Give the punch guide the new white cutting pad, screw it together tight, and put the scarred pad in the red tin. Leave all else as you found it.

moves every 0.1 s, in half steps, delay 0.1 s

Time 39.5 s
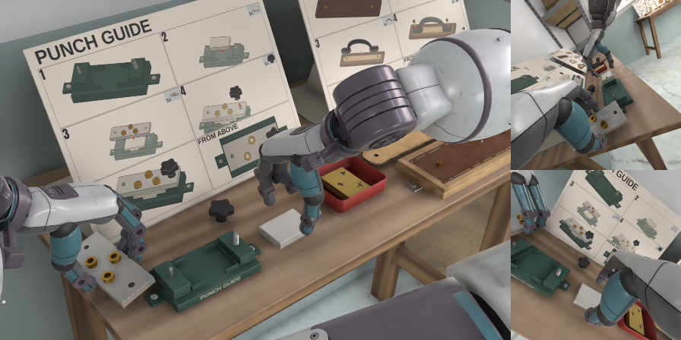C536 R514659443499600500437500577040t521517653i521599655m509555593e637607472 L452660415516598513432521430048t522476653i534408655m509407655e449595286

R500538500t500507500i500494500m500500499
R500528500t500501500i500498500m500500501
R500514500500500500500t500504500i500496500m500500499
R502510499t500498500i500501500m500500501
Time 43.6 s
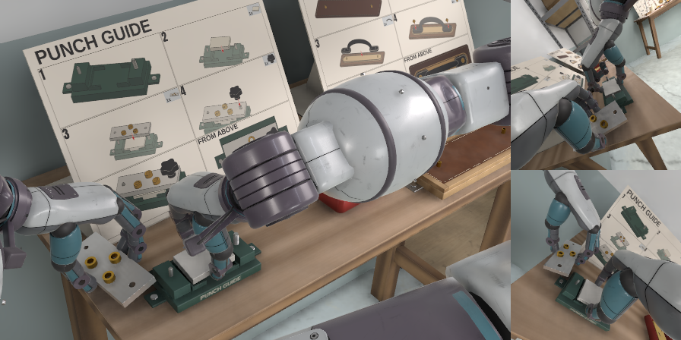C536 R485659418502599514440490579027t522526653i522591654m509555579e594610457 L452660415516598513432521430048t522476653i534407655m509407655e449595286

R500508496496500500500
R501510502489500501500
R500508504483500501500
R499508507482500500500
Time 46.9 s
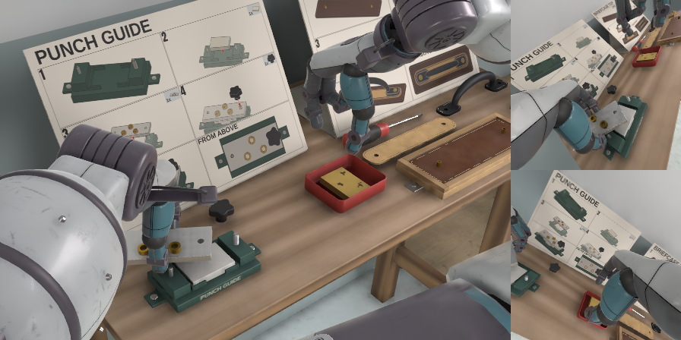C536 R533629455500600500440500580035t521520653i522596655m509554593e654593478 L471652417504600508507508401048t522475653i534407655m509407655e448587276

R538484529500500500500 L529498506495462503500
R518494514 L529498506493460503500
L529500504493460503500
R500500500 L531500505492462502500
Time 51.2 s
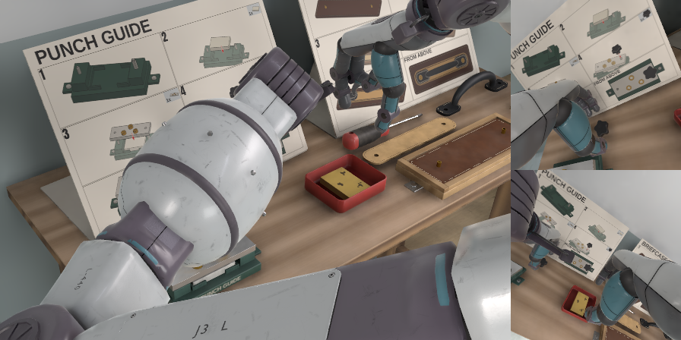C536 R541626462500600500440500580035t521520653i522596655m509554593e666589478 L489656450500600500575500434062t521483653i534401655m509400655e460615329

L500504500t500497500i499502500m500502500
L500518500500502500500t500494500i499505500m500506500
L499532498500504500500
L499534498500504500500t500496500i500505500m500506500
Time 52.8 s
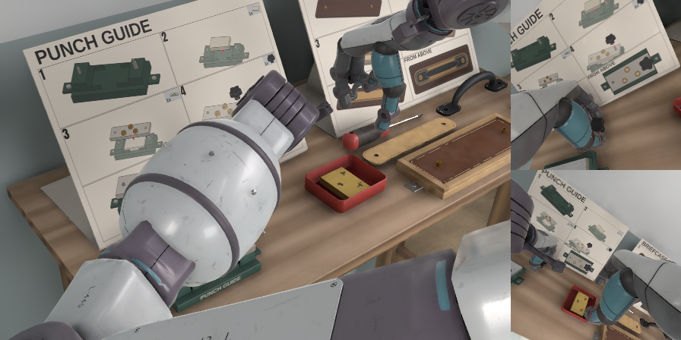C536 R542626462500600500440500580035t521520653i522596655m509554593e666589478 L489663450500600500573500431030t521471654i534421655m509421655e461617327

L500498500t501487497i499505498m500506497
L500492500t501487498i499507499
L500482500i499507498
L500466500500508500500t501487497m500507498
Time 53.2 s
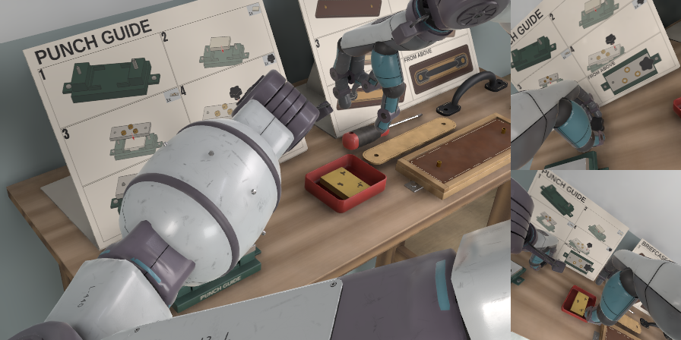C536 R542626462500600500440500580035t521520653i522596655m509554593e666589478 L489662450500600500573500431027t522469653i534421654m509421654e461617327

L502450499499518498500t501486497e480468494
L503436488499526498500t501485497i499507498e472458482
L507436472500530500500t501484496i499508498m499508497e469456466
L513458448500532500500t502482496m499509497
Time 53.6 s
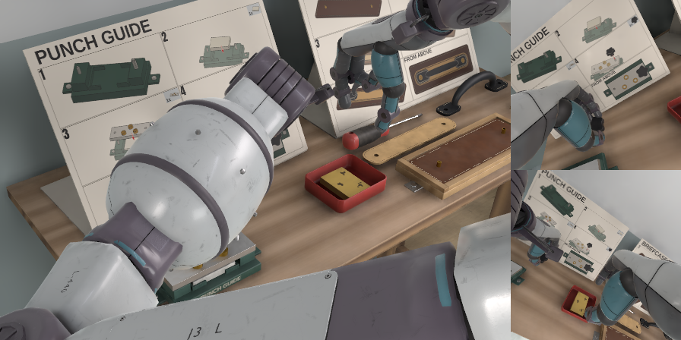C536 R542626462500600500440500580035t521520653i522596655m509554593e666589478 L490653449500600500565500424027t522469653i534421655m509421655e457612325

L519482427499532498500
L522498419499530498500
L521504426501528497500
L517512446499522498500
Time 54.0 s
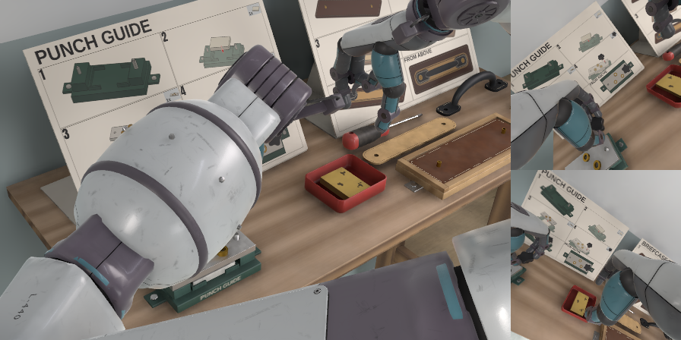C536 R542626462500600500440500580035t521520653i522596655m509554593e666589478 L493647436499600500546500411027t522468653i534421655m508422655e452606311

L509516467499516498500
L504512485
L500506496e497492493
L500502500499500498500
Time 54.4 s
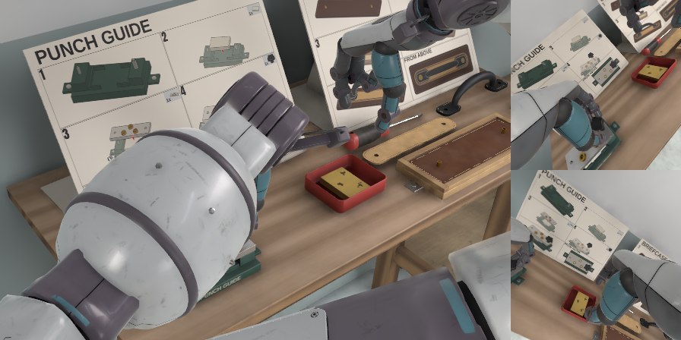C536 R542626462500600500440500580035t521520653i522596655m509554593e666589478 L496649428500600500534500406027t522468653i534421655m508422655e451604301

hold
hold
L498500501
L496502502
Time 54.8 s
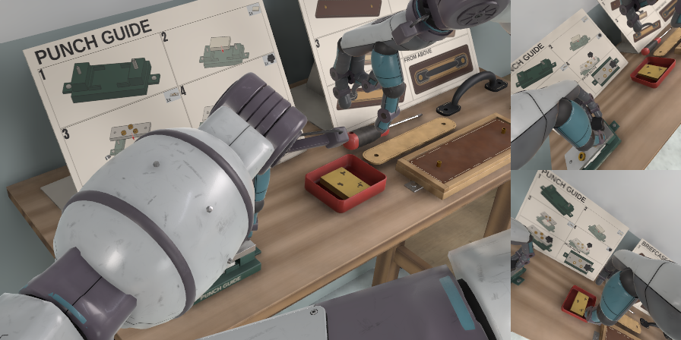C536 R542626462500600500440500580035t521520653i522596655m509554593e666589478 L496650428500600500534500406027t522468653i534421655m508422655e450603301

L496506502
L498508501
L500510500
L502508499500506500500
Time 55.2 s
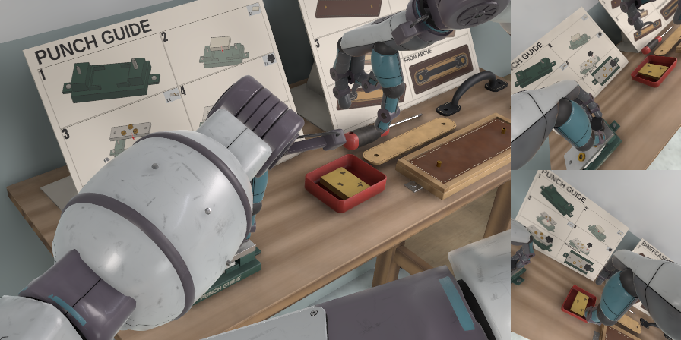C536 R542626462500600500440500580035t521520653i522596655m509554593e666589478 L495651428500600500534500406027t522468653i534421655m508422655e451603301

L501506497500536500500
L502502499500566500500
L502502499500580500500i498509497
L501500497499578498500
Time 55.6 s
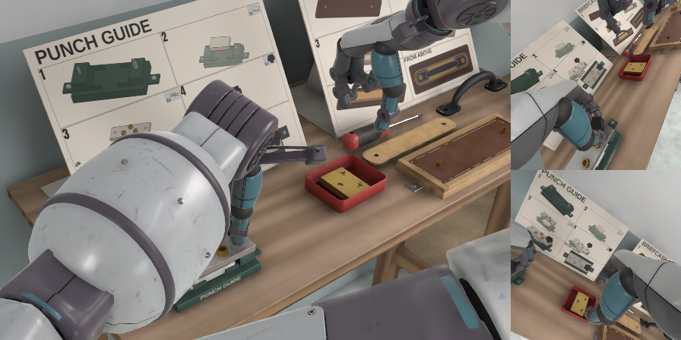C536 R541626462500600500440500580035t521520653i522596655m509554593e666589478 L495652428499600500504500400026t522468653i534421655m508421655e449600298

L502500499501574497500e484456503
L500500500501574497500
L499500498499574498500
L500500500499574498500
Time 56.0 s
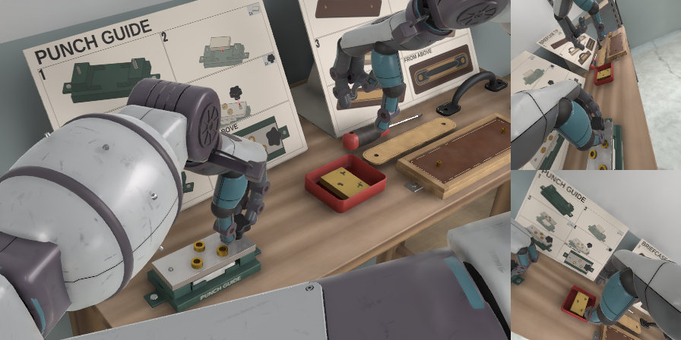C536 R542626462500600500440500580035t521520653i522596655m509554593e666589478 L495652428499600501451500413026t522468653i533420654m508421655e446592299

L500500500499564498500e500498542
L500500500499536498500
Lt500483496
hold
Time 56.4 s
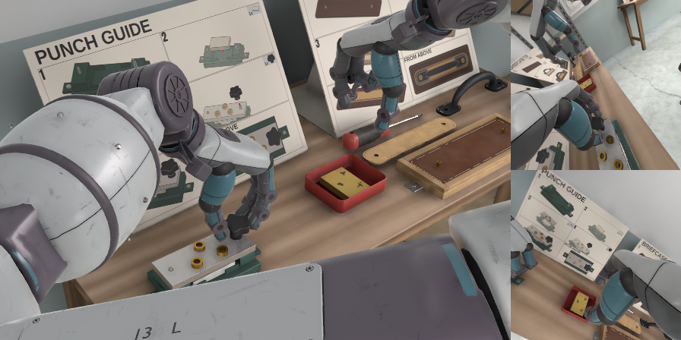C536 R541626462500600500440500580035t521520653i522596655m509554593e666589478 L495652428500600501423501436026t523468653i533420654m508422655e446591305

hold
L506500504t500490498i499506499m500505498
L512502507498500501500t500498500i500501500m500501500
L514502511t501500500i500499500m500499500
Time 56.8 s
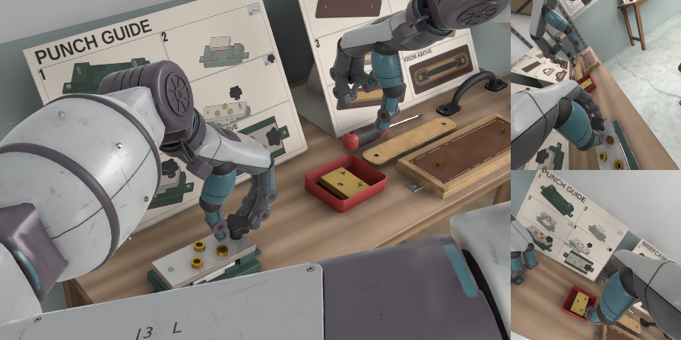C536 R541626462500600500440500580035t521520653i522596655m509554593e666589478 L496652428500600500423500436027t522469654i533421655m508422655e446591306

L516504515i500497500m500498500
L510504522t501497499m500497500
L506504528t500494499i500497500
L506506537t499493499i500496500m500495500
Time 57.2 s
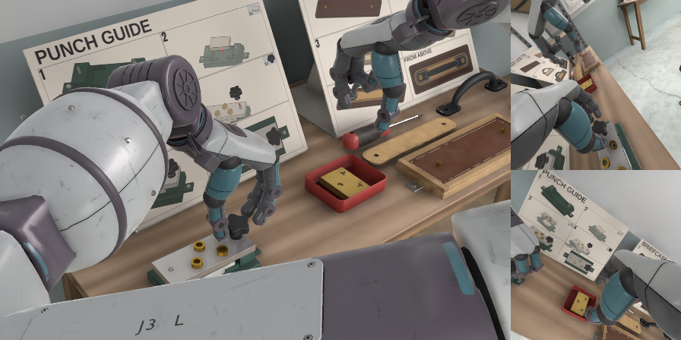C536 R541626461500600500440500580035t521520653i522596655m509554593e666589478 L497652431499600499423499436040t524480654i533419654m508420655e446592309

L513506542t498492498i500492500m500490500
L527506534t499492498i500490500m501488500
L541504521t502492498
L543500502t505492499
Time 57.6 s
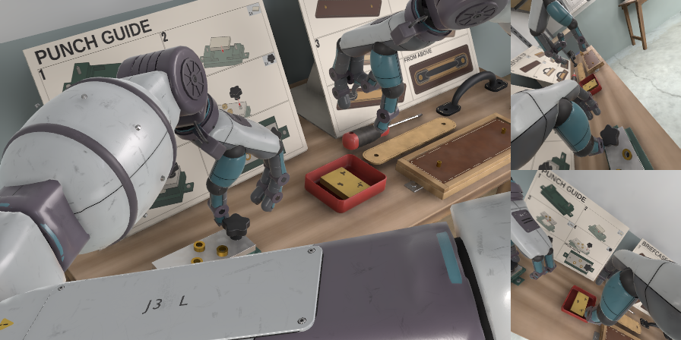C536 R541626462500600500440500580035t521520653i522596655m509554593e666589478 L499653438499600499423499436051t516481653i533410654m509409655e448594316

L542500485t508493500e498498496
L532502469t511497501
L522504461t512503502
L505504458t510508502
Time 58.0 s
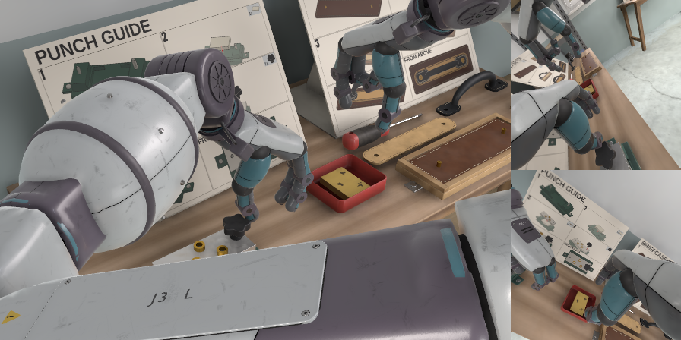C536 R542626462500600500440500580035t521520653i522596655m509554593e666589478 L507652436499600500423499437041t519468651i533408654m509407655e448594318

L488504459t506510502
L471504472t502510502
L463502487t499509501
L462500504t496507501
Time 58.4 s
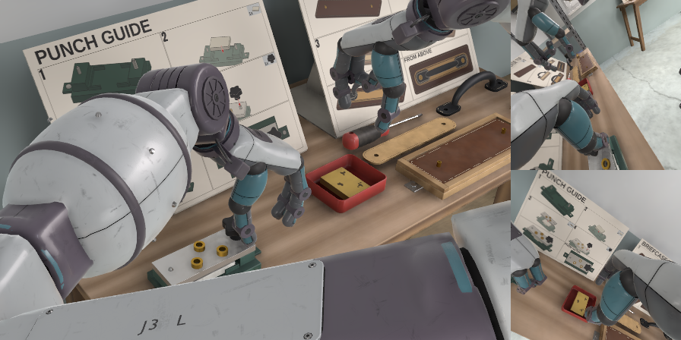C536 R541626461500600500440500580035t521520653i522596655m509554593e666589478 L504653429499600500423499436050t529477654i533407654m509407655e447593310

L466500518t494505500
L473502528t494502500
L484500536t492499499
L501500539t492495499
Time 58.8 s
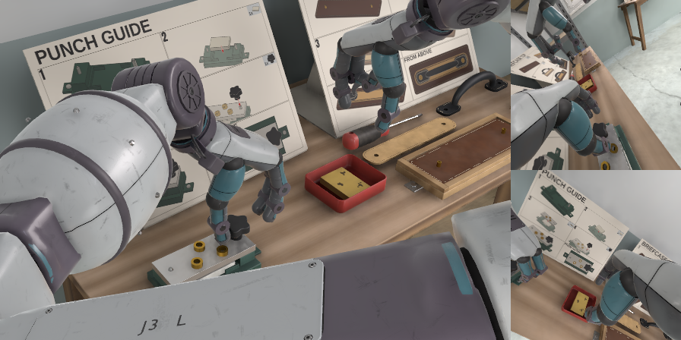C536 R541626461500600500440500580035t521520653i522596655m509554593e666589478 L498653432500600500424500436059t526487654i533407654m509407655e447593310

L515500537t494492499e503502540
L532500525t497489499e504500531
L540498510t501488500
L541498494t505488500
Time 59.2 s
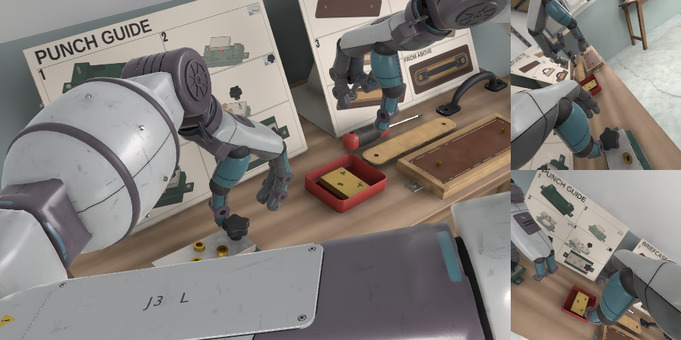C536 R541626462500600500440500580035t521520653i522596655m509554593e666589478 L501653439500600499423499436058t513485652i533407654m509407655e448594317

L538500478t510490501
L528502465t513495501
L514504458t514502501
L494504459t511507501
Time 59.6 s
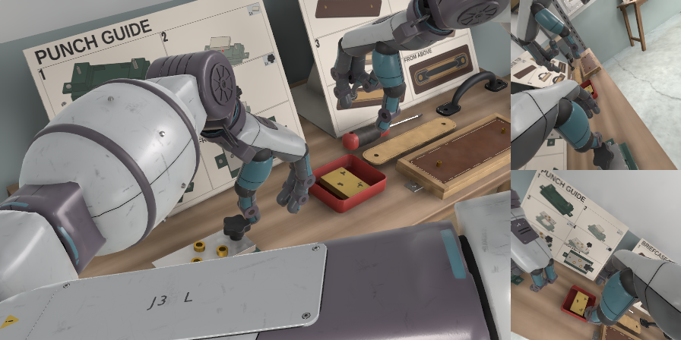C536 R542626462500600500440500580035t521520653i522596655m509554593e666589478 L508652435499600500423499437040t519468652i533407654m509407655e448594317

L479504464t507510501
L466502479t502511501
L461502496t498510501
L464500513t495508501
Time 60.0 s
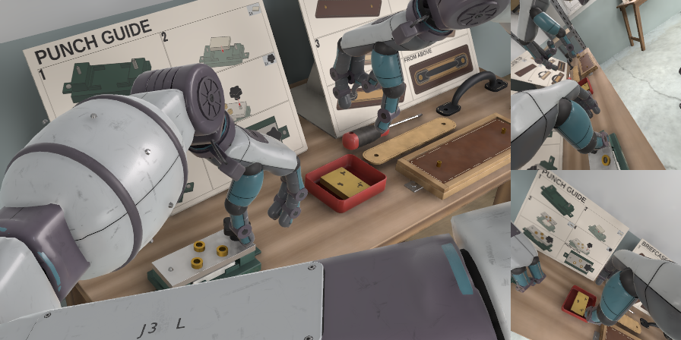C536 R541626461500600500440500580035t521520653i522596655m509554593e666589478 L503652429500600500423500436048t530476653i533407654m509407655e447593309

L470500525t493506501e499494516
L480502534t492502500
L492502539t491498500
L511502537t492494499
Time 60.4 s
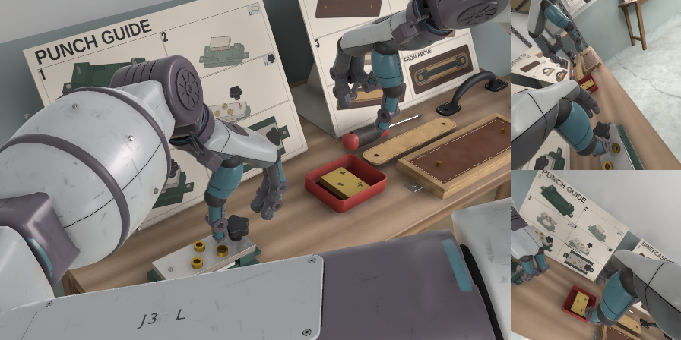C536 R541626461500600500440500580035t521520653i522596655m509554593e666589478 L498653433500600500424500436061t525488654i533407654m509407655e447592311

L526500532t494491499
L537500518t498489499
L542498500t503488500
L538498482t507489500
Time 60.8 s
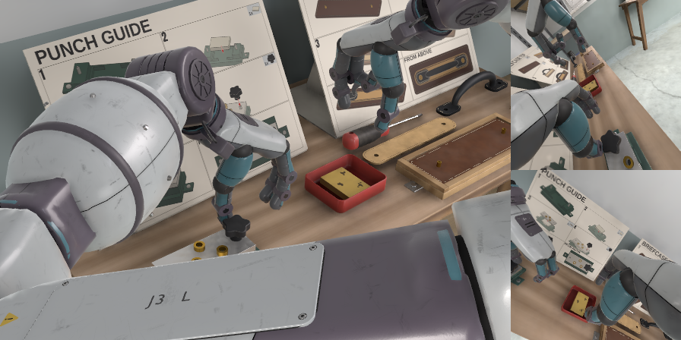C536 R541626462500600500440500580035t521520653i522596655m509554593e666589478 L502653439500600500423500436056t511484652i533407654m509407655e448594318

L532500469500496500500t512492501
L516504464500484500500t513499501
L498504463499472498500t513505502e491490449
L477504469499464498500t509509502e490484445
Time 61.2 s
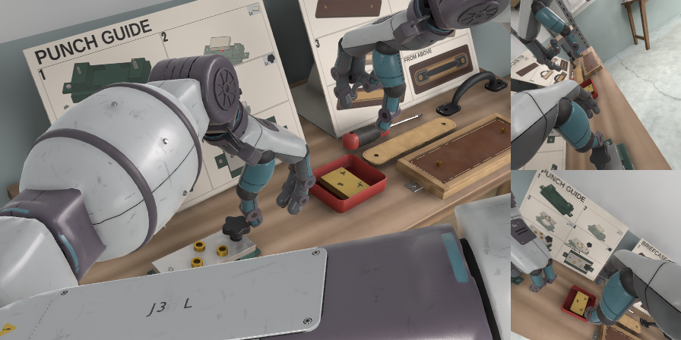C536 R542626462500600500440500580035t521520653i522596655m509554593e666589478 L507652434499600500427499432040t521468652i533407654m509407655e448594315

L460502481502462499500t504511502
L454502497502464499500t500511501
L452502511500464500500t496509500
L456502523500464500500t493507500
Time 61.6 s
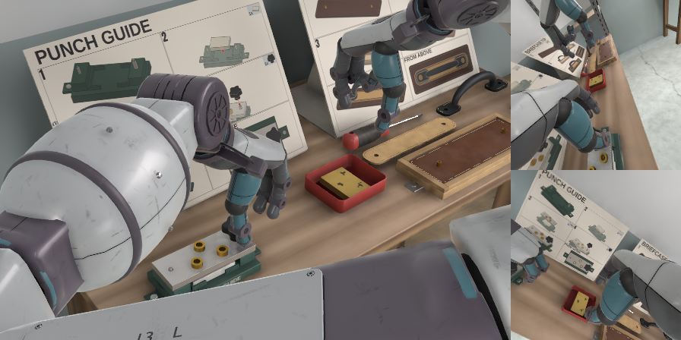C536 R542626461500600500440500580035t521520653i522596655m509554593e666589478 L500652431500600499447500415051t531478654i533407654m509407655e446592305

L459500535501464502500
L476500542501464502500t491497500
L494500545503464501500t492492499
L513500536503464501500t495488499
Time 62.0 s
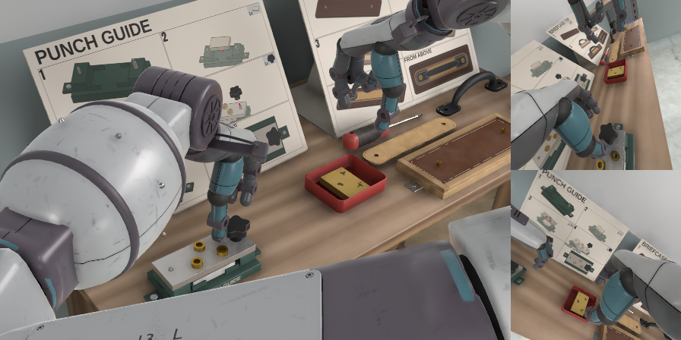C536 R541626461500600500440500580035t521520653i522596655m509554593e666589478 L493653437500600499472499404063t520490653i533407654m509407655e447593306

L524500524501464502500t501486499e507518525
L535498508501464502500t507487500e508518518
L538498496503462501500t513489501e509522509
L531502477502462499500t514498502
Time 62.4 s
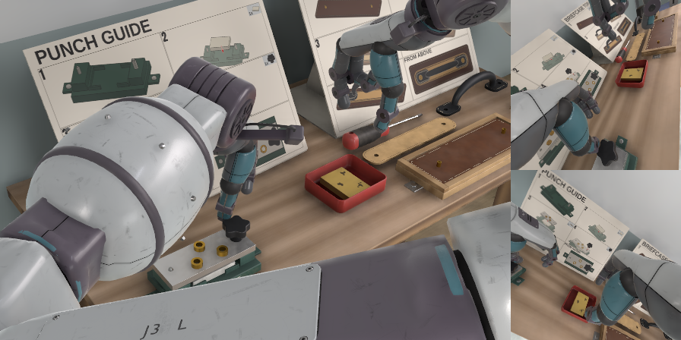C536 R541626462500600500440500580035t521520653i522596655m509554593e666589478 L496652442500600499496499400043t509471650i533407654m509407655e448596311

L519504465500462500500t514506503
L494504459501462502500t510512503
L474504459501462502500t505513502
L462502467500462500500t500513501
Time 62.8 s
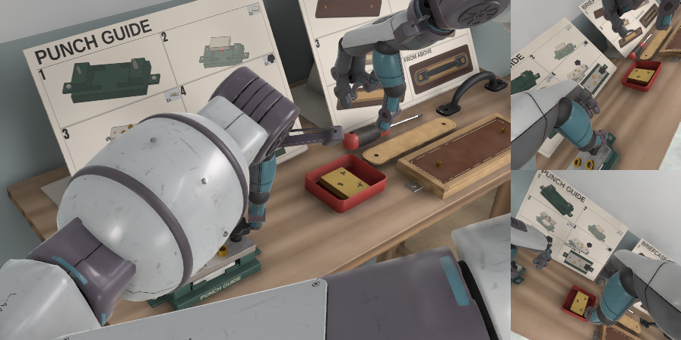C536 R542626462500600500440500580035t521520653i522596655m509554593e666589478 L498652435500600500523500403043t529471653i533407654m509407655e449600309

L457502478500464500500t495510500
L450502492501464502500t493506500
L451502503499464503500t492501500e502502508
L460500519499464503500t491495500
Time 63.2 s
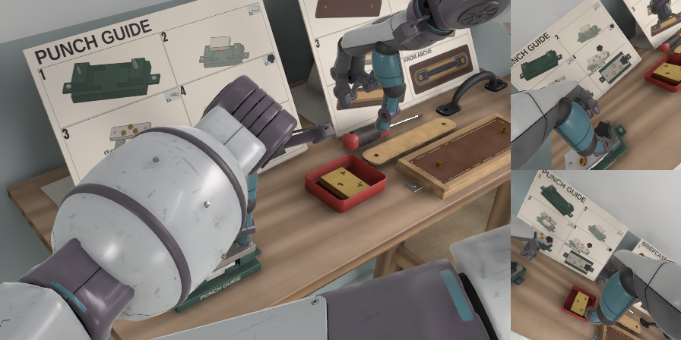C536 R542626461500600500440500580035t521520653i522596655m509554593e666589478 L489653431501600500548500412062t528489654i533407654m509407655e450602304

L474500530501464502500t493491499
L489500529500464500500t497487499
L496498524500466500500t504485500
L490498522499478503500t510486500
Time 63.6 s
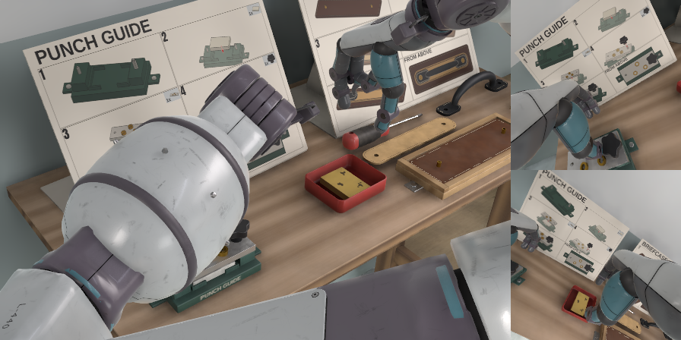C536 R541626461500600500440500580035t521520653i522596655m509554593e666589478 L484653435501600500569499427058t510485652i533407654m509407655e451605310

L480500518t514490501
L480502490t512495501e493488486
L487500458t505500501
L506498442t499503501
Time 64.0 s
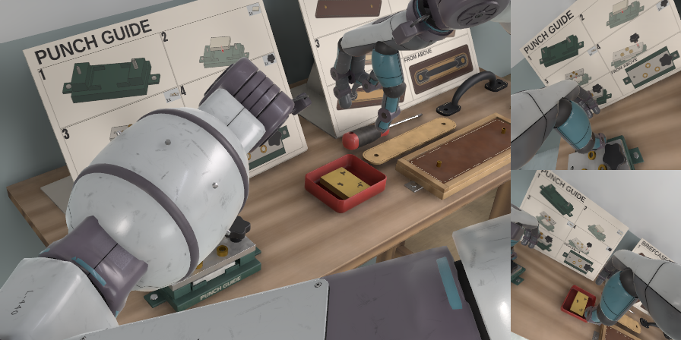C536 R542626462500600500440500580035t521520653i522596655m509554593e666589478 L480653435500600499573499432045t523473653i533407654m509407655e452605313

L526500446t498504500
L545500464t498503500
L555500481
L557502504e508516532
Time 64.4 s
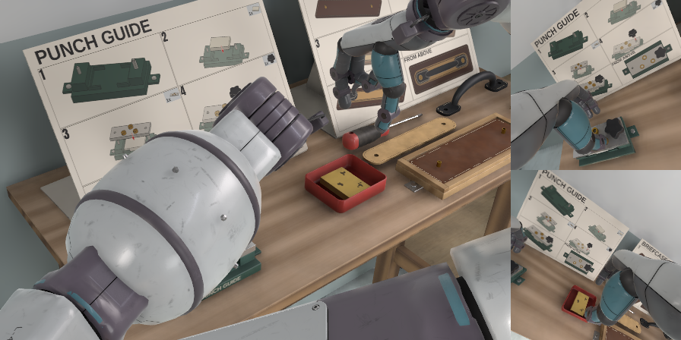C536 R542626461500600500440500580035t521520653i522596655m509554593e666589478 L487652425500600500573500432049t522477653i533407654m509407655e451605305

L551500518e509516547
L533500518
hold
hold
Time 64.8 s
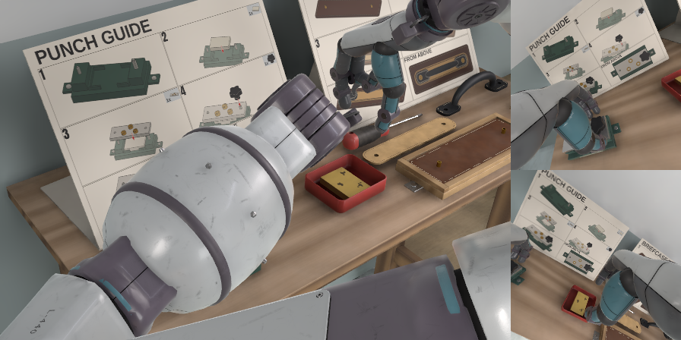C536 R542626462500600500440500580035t521520653i522596655m509554593e666589478 L495653428500600500573500432049t522477653i533407654m509407655e453608312

hold
L500500500502480499500t499498500i501501500m500502500
L500500500500462500500t499495500i501505500m500505500
L503500501500458500500m500505500
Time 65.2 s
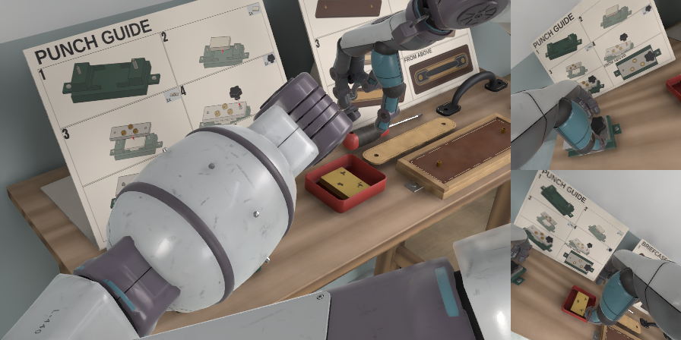C536 R541626461500600500440500580035t521520653i522596655m509554593e666589478 L495653428501600500579500439048t521476653i534408654m509408655e454609313

L503500501500466500500t500495500i500505500m500505500
L503502501499480503500t500496500i500505500m500505500
L502500499499492503500t500496500i500505500m500505500e502500514
Lt500496500i500505500m500505500
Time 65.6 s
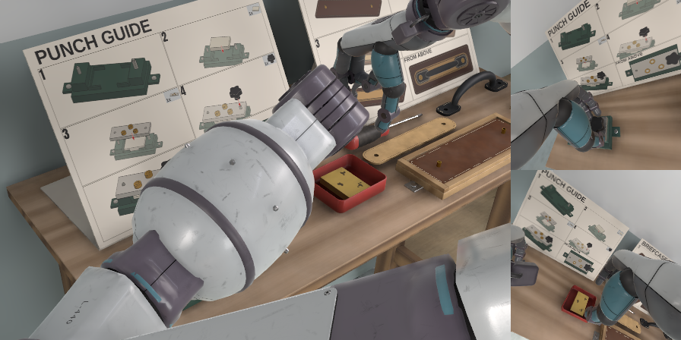C536 R542626462500600500440500580035t521520653i522596655m509554593e666589478 L495653428500600500590500456035t521470653i534415655m509415655e458615320

L500500500t500496500i500505500m500505500
Lt500495500i499500500m500501500
Lt500495499i499503499m500503499
Lt502481494i498509497m499509496
L500500500500508500500t503469489i498517495m499516493
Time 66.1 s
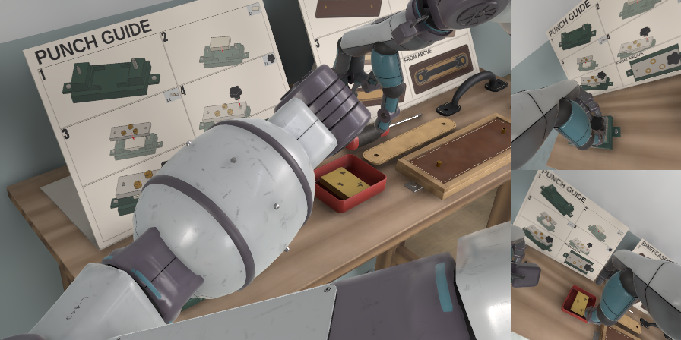C536 R542626462500600500440500580035t521520653i522596655m509554593e666589478 L495653428500600500590500456029t521467654i534417655m509417655e457614320

L498500501500542500500t504465487i498519494m499518492
L498500501499578498500m499518493
L500500500499598498500e459432409
L500500500501602497500t503465487
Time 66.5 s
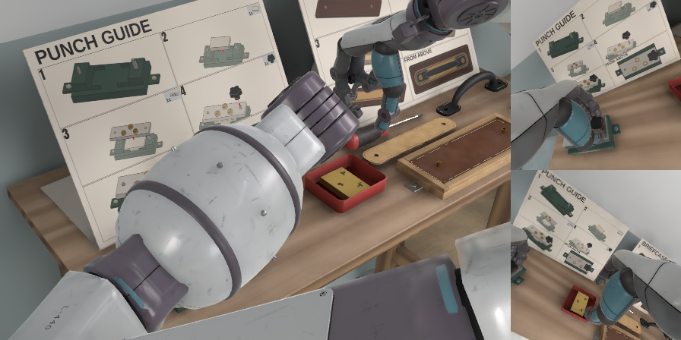C536 R542626462500600500440500580035t521520653i522596655m509554593e666589478 L495653428500600499574500433025t522465653i534419654m508420654e454609313

L500500500503598496500
L502500499503592496500e479444446
L503500501503584496500
L503500501501578497500t497466487m501514494
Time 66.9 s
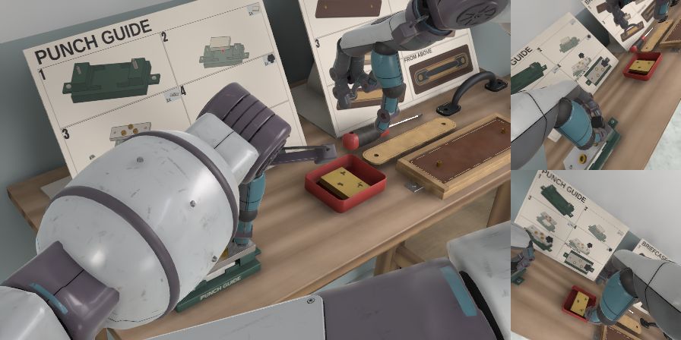C536 R541626462500600500440500580035t521520653i522596655m509554593e666589478 L495653428499600499513499401024t526465653i534419654m507421654e448596299

L504500500500574496500
L506500499500552496500t492466487i498520494
L506500499501526497500
L508500498
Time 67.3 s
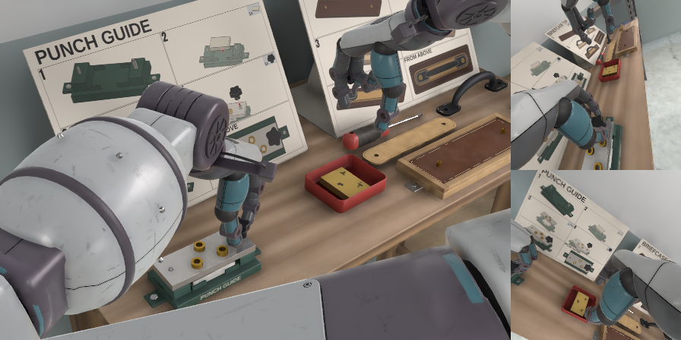C536 R541626462500600500440500580035t521520653i522596655m509554593e666589478 L494653428499600500467500406024t531465653i534418654m507423653e446590298

Lt488466487m501511495
Lt495470489i498518494
Lt494486496i499508498m501505498
L508498498t500501500i500499500m499500500
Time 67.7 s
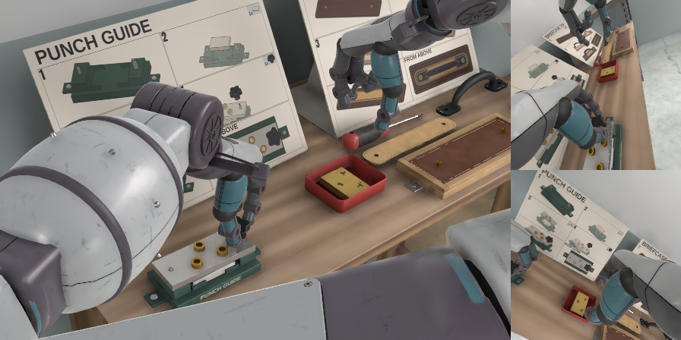C536 R541626462500600500440500580035t521520653i522596655m509554593e666589478 L494653428500600500465500407024t531465653i534418654m508423653e446590298

Lm500499500
Li500499500
Lt499500500m501498500
L508498498t499501500i500498500m501497500
L508486498t497506500i500495500m501492500
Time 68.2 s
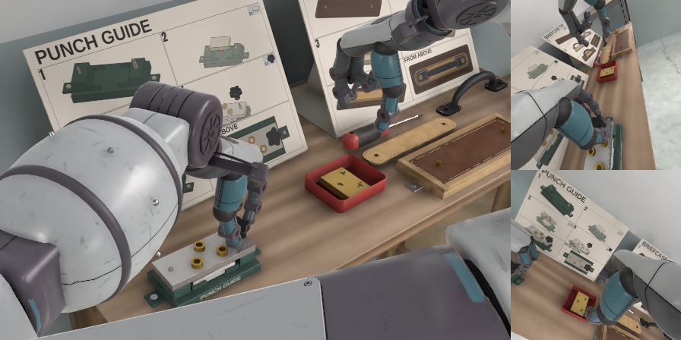C536 R541626462500600500440500580035t521520653i522596655m509554593e666589478 L494653428500600500463500407028t532467653i534416655m507422654e446590298

L508468498t492510500i500491500m502486500e495482503
L502442495t491512500i500490500m502482500
L493422490t493510500i499491500m501487500
L482414475i499495500m500494500
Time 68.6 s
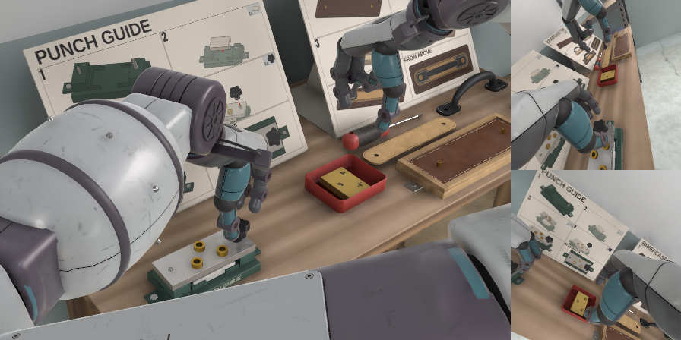C536 R542626462500600500440500580035t521520653i522596655m509554593e666589478 L495646428500600500463500407048t525476653i534407655m509408654e445586298

L471416463i500498500m500500501
L464424451m500501500
L463432449t499500500m500501500
L468448455
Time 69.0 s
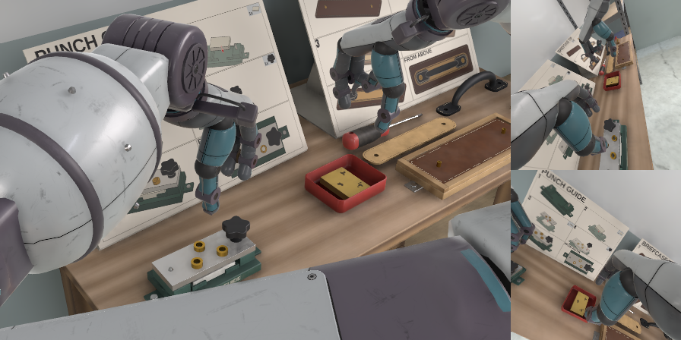C536 R542626462500600500440500580035t521520653i522596655m509554593e666589478 L490629421500600501463500407059t522482653i534402655m509402655e443578290

L478462468e501470464
L487480482
L493492494
hold
